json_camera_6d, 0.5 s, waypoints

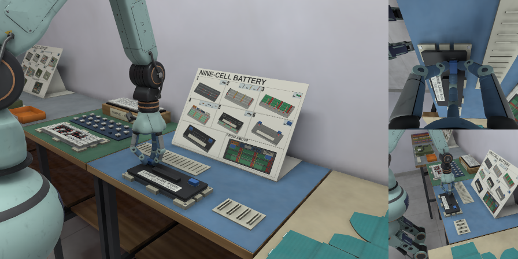R -129 89 910, 0 96 29, 94 -9 32, 17, tips 0 -16 146, 15 8 146, -14 8 146. Base. Camera 442, 2 -94 -34
{"arm": {"position": [-0.129, 0.089, 0.910], "rotation": [-0.329, -0.279, 0.902, 0.944, -0.092, 0.315], "gripper": 0.017, "thumb": [0.000, -0.016, 0.146], "index": [0.015, 0.008, 0.146], "middle": [-0.014, 0.008, 0.146]}, "base": [0.000, 0.000, 0.000]}

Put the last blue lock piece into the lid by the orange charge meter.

{"arm": {"position": [-0.131, 0.094, 0.912], "rotation": [-0.295, -0.273, 0.916, 0.956, -0.094, 0.279], "gripper": 0.002, "thumb": [0.000, -0.014, 0.145], "index": [0.012, 0.006, 0.144], "middle": [-0.013, 0.007, 0.145]}, "base": [0.000, 0.000, 0.000]}
